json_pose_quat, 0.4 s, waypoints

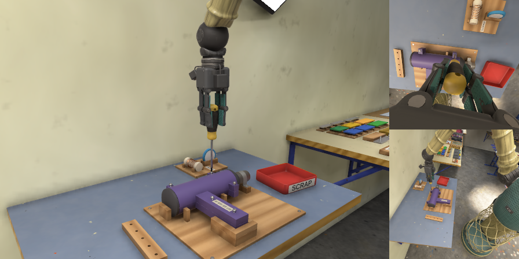R 623 -554 224, -3 1 -100, -62 -78 1, 31. Base. Camera 344 240 411, 38 -89 -25, -92 -39 1
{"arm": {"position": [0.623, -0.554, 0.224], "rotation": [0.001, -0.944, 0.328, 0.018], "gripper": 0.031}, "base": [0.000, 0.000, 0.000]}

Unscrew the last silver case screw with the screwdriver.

{"arm": {"position": [0.622, -0.557, 0.222], "rotation": [-0.005, -0.988, -0.153, 0.021], "gripper": 0.022}}
